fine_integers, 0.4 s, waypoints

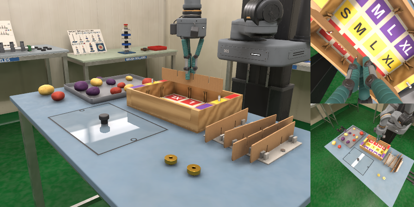R 380 -11 121, 0 1 -100, 100 5 0, 7. Base. Camera 1079 649 336, -60 -74 -32, -77 63 0
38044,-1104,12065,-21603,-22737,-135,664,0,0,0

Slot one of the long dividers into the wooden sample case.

37992,-1007,10131,-21589,-22852,-47,0,0,-17,0
